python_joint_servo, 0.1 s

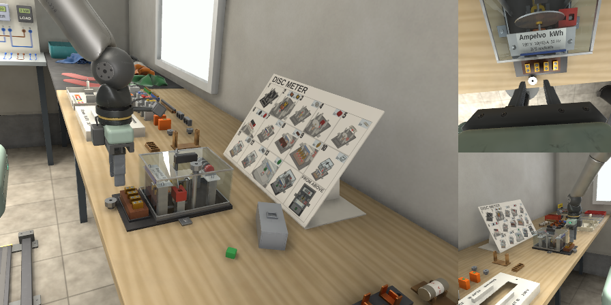R joints 20 12 -12 130 4 38 -34, 358 -187 81, 0 0 -100, -1 -100 0, 36. Torso joints 469. Base. Camera 229 -834 414, 49 79 -38, 87 -49 10
arm.servo_j([0.341, 0.212, -0.208, 2.265, 0.070, 0.666, -0.588])
arm.gripper.move(0.036)
torso.move(0.469)
base.move(0.000, 0.000, 0.000)

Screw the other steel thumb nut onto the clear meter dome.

arm.servo_j([0.374, 0.232, -0.176, 2.311, 0.072, 0.602, -0.761])
